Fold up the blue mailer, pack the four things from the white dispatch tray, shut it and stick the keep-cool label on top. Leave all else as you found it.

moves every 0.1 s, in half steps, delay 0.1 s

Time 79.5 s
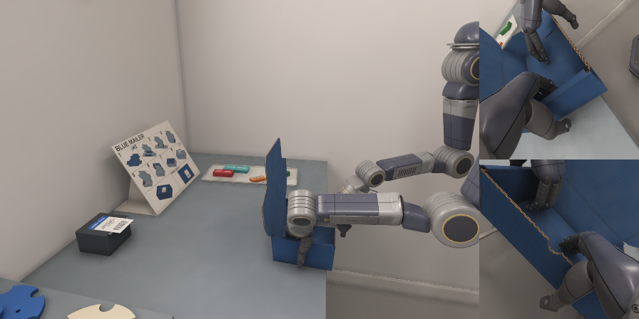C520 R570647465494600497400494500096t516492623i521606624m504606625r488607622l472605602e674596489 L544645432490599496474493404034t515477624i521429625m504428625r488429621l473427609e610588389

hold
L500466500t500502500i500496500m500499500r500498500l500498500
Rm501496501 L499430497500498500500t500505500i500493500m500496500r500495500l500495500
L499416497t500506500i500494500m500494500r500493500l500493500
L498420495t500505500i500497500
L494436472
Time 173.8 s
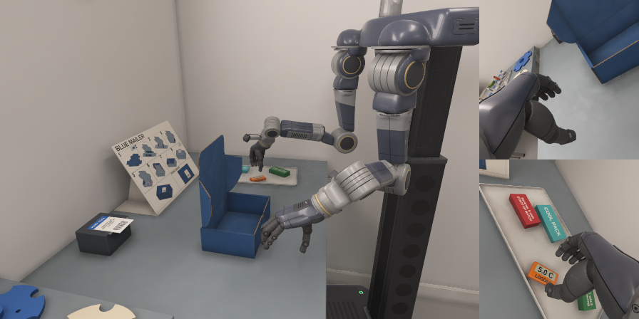C520 R519631577500600501461500592052t515514624i521581625m504581625r487581622l472583609e607596555 L530618412483598503597518483072t515497625i521410626m504409625r487408621l473407608e611595458

R509552504499498502500
R511562505500496500500
R511558505t500504500i500496500m500496500r500496500l500497500
R509534504t500505500i500495500m500495500r500495500l500496500
R504510500499500502500r500495500l500496500
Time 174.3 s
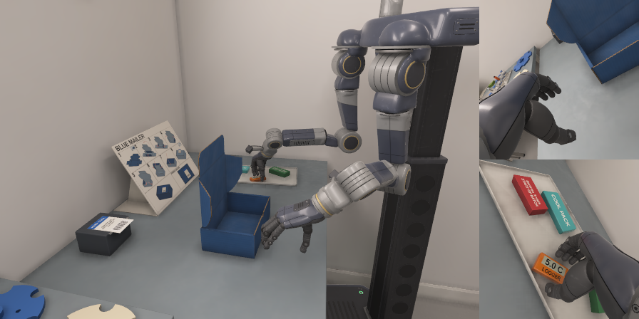C520 R521645578501600501459500591046t515516624i521577625m504578625r487578622l473580609e611596555 L530618412483598503597518483072t515497625i521410626m504409625r487408621l473407608e611595457

R503500499t500504500i500496500m500495500r500495500l500496500
Rt500504500i500496500m500495500r500495500l500496500
Ri500496500m500495500r500495500l500496500
Rt500504500i500496500m500495500r500495500l500496500
Rt499504500i500496500m500495500r500495500l500496500
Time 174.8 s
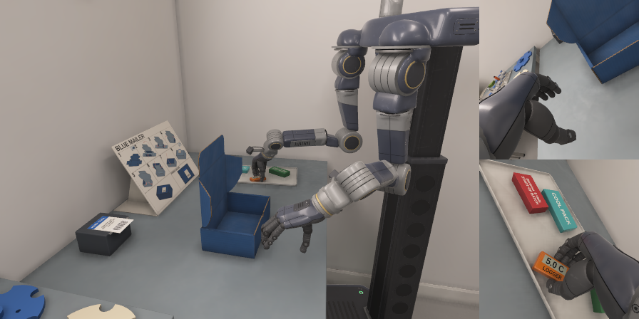C520 R521645578500600500459500591035t516521624i521571625m504571625r487571622l473574609e612596555 L530618412483598503597518483072t515497625i521410626m504409625r487408621l473407608e611595457

Rt499499500i500496500m500495500r500495500l500495500
Rt499501500i500501500m500499500r500499500l500495500
Rt500508498i500499499m500499499r500499500l500495500
Rt501517497i500495499m500499499r500499500l500497500
R502494501t501520495i499492498m500496498r501497499
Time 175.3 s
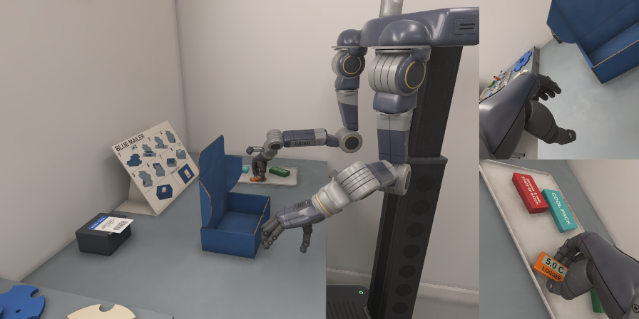C520 R521645578500600500459500591032t516522624i521570625m504569625r487569622l473567609e612596555 L530618412483598503597518483072t515497625i521410626m504409625r487408621l473407608e611595457

R503464499t501517496
R502436496500496500500i499490498m500494498l500499500
R503440490500480500500t500516496i500490498r500497499
R506458483500462500500
R509476478500450500500
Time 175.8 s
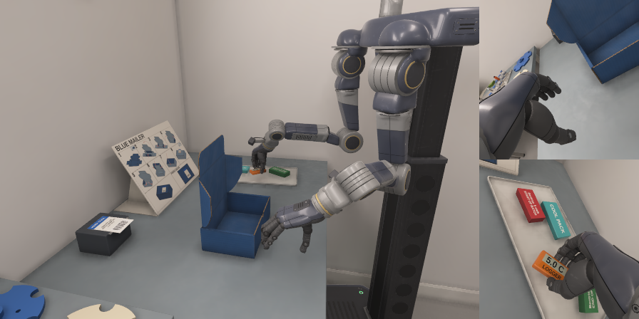C520 R522633576500600500446500584031t516523624i521570625m504569625r487568622l473566609e614595555 L530618412483598503597518483072t515497625i521410626m504409625r487408621l473407608e611595457

R509486473500444500500
R507490472500444500500
R507490472500444500500
R508488470500444500500
R509488473500444500500
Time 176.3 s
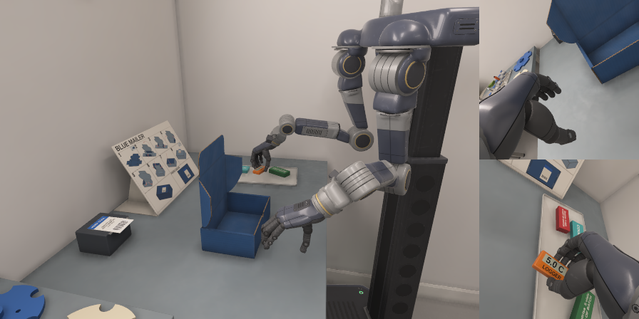C520 R523630568500600501410500544031t516523624i521570625m504569625r487568622l473566609e624593554 L530618412483598503597518483072t515497625i521410626m504409625r487408621l473407608e611595457

R509488473500442500500
R509488473499442502500
R510490471500444500500t498517496
R509488469500444500500
R511486461500442500500
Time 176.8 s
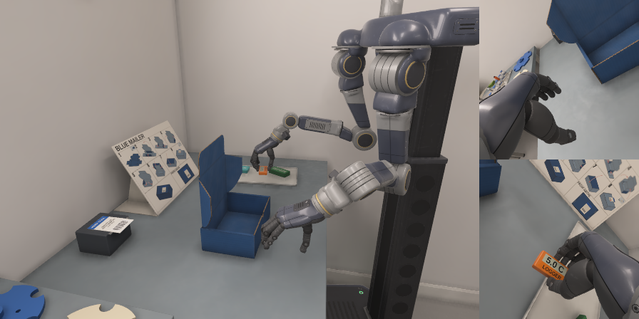C520 R525627560500600501400500491031t516523624i521570625m504569625r487568622l473566609e625593554 L530618412483598503597518483072t515497625i521410626m504409625r487408621l473407608e611595457

R513488451500444500500
R517488439500456500500
R519486427500466500500
R519486413498470499500
R517488403498472499500
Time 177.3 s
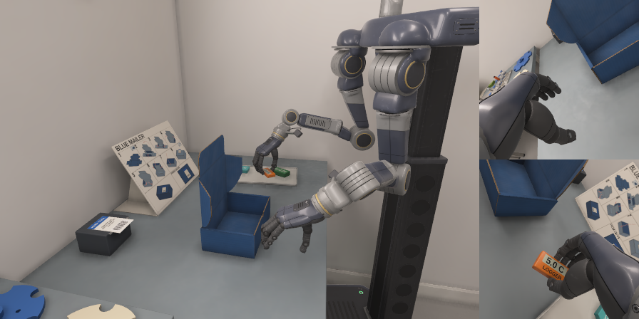C520 R529624541500600500412500452031t515523624i521569625m504569625r487568622l473566609e624593556 L530618412483598503597518483072t515497625i521410626m504409625r487408621l473407608e611595457

R505490400500480500500
R494494401500488500500
R485496401
R480496401
R476498401
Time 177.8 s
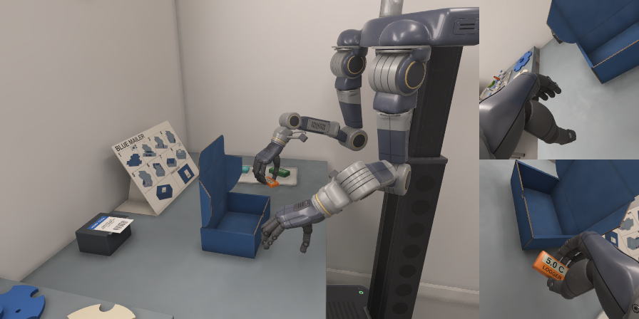C520 R527622516500600501418501443031t515523624i521569625m504569625r487568622l473566609e617595558 L530618412483598503597518483072t515497625i521410626m504409625r487408621l473407608e611595457

R471498401
R471498401
R471498401
R471498402
R471498402
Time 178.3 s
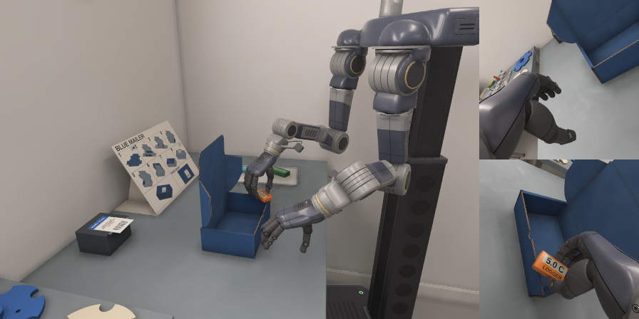C520 R517622485501600501418501443031t515523624i521569625m504569625r487568622l473566609e592595551 L530618412483598503597518483072t515497625i521410626m504409625r487408621l473407608e611595457

R471498402
R471498401
R471498401
R473496411
R484496447
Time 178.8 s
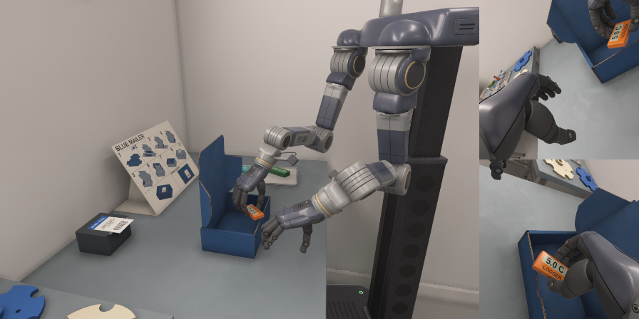C520 R509622458501600501418501443031t515523624i521569625m504569625r487568622l473566609e574587535 L530618412483598503597518483072t515497625i521410626m504409625r487408621l473407608e612595458

R496498485
hold
R502498505497498501500
hold
hold
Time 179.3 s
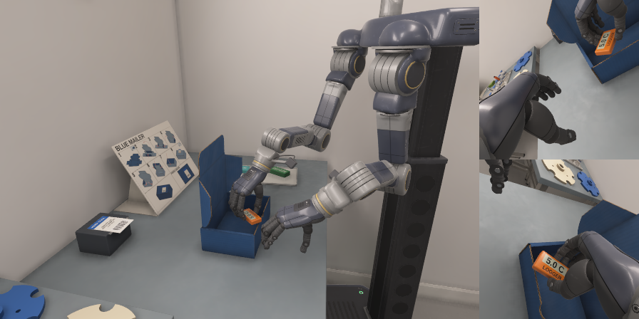C520 R508622456500600500418500443031t515523624i521569625m504569625r487568622l473566609e573586534 L530618412483598503597518483072t515497625i521410626m504409625r487408621l473407608e612595458

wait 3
R501498503
hold
R501498503
hold
hold
R483524507
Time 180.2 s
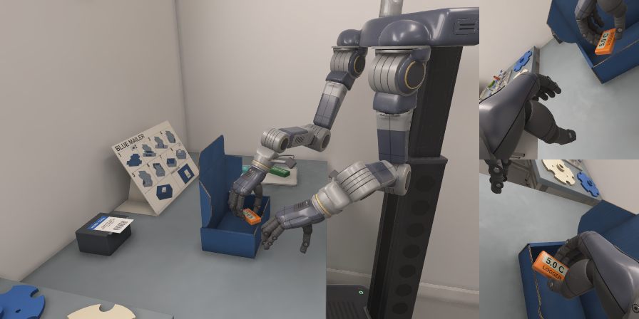C520 R508622456500600500418500443031t515523624i521569625m504569625r487568622l473566609e573586534 L530618412483598503597518483072t515497625i521410626m504409625r487408621l473407608e612595458

R462550512
R454560515
R456558516
R467552512
R478546509
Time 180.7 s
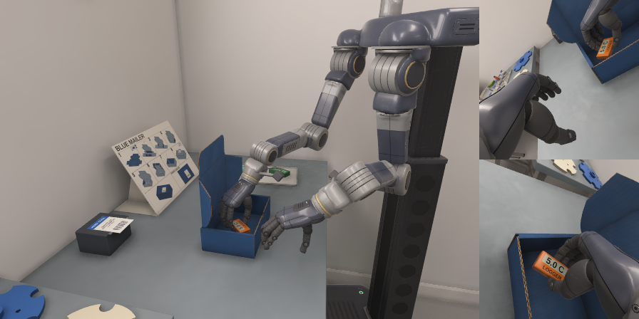C520 R497636459501600500418501443031t515523624i521569625m504569625r487568622l473566609e569584534 L529618412483598503597518483072t515497625i521410626m504409625r487408621l473407608e612595458

R487542507
R494534504t500513497i500493498m501496499r500498500
R499520502t500504500i500498500m500499500r500499500
Rt500499500i500501500m500501500r500501500l500501500
Rt500498500i500502500m500502500r500502500l500503500
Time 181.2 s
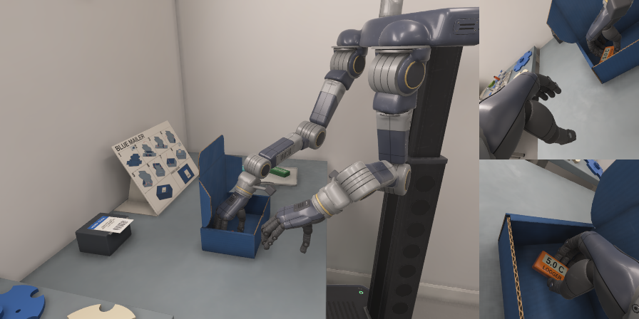C520 R494645460500600500418500443033t515522625i521570625m504569625r487569622l473566609e568583533 L530618412483598503597518483072t515497625i521410626m504409625r487408621l473407608e612595458

Rt500497500i500504500m500504500r500504500l500504500
Rt500496500i500504500m500504500r500505500l500505500
Rt500495500i500505500m500506500r500508500l500512500
Ri500504500
hold
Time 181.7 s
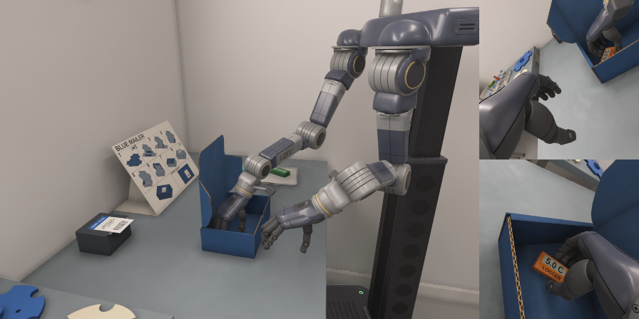C520 R494645460500600500418500443044t515517625i521575625m504575625r487576622l473576610e568583533 L530618412483598503597518483072t515497625i521410626m504409625r487408621l473407608e612595458

hold
R504492502
R512462499
R524430496
R544416493
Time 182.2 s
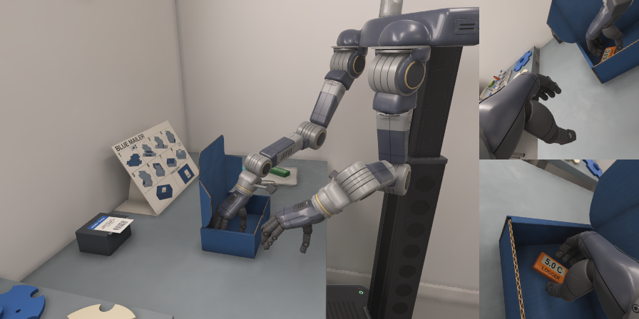C520 R496639460500600500418500443047t515516625i521577625m504577625r487578622l473580609e570584534 L530618412483598503597518483072t515497625i521410626m504409625r487408621l473407608e612595458

R559420494t500497500i500504500m500504500r500503500l500503500
R561436513t500489500i500512500m500512500r500512500l500509500
R553454538t500488500i500513500m500513500r500512500l500509499
R543476571i500509500m500509500l500506499
R536492594l500503499
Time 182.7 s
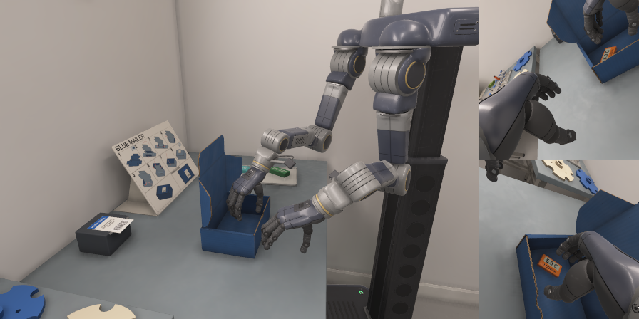C520 R510622464499600500418499443068t515506625i521589625m504589625r487589622l473589609e580591541 L530618412483598503597518483072t515497625i521410626m504409625r487408621l473407608e612595458

R535500605
R535500605
R533500604
R533502604
R535502605
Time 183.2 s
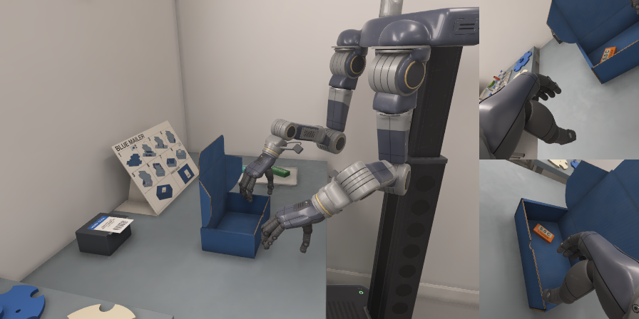C520 R519622492500600499418499443072t515503625i521590625m504590625r487591622l473592608e600596554 L530618412483598503597518483072t515497625i521410626m504409625r487408621l473407608e611595457

R532500606
R530500605
R529500604
R521502602
R510502601
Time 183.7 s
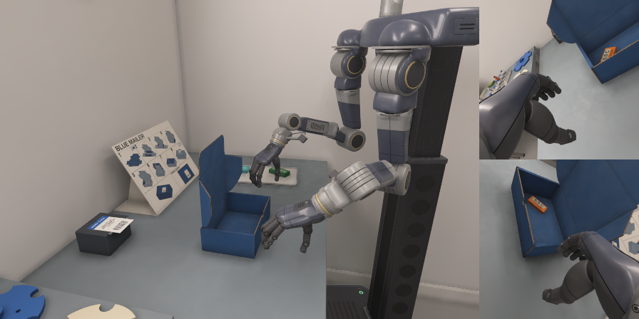C520 R528622520500600499418499443072t515503625i521590625m504590625r487591622l473592608e619594558 L530618412483598503597518483072t515497625i521410626m504409625r487408621l473407608e611595457

R496502601502498501500
R488502599504494502500
R479504599504492502500
R470504601502492501500
R463504600502494501500
